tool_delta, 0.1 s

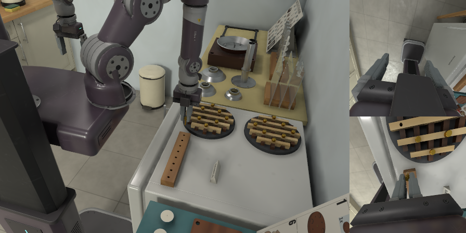R 61 610 775, 0 100 -1, 96 0 -27, 12. L -396 473 1005, 0 100 0, 96 0 -27, 94. Base. Camera 704, 2 62 79, 100 -3 0

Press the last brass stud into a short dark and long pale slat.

R522500500500500500488 L501500500500500500500 B500500500
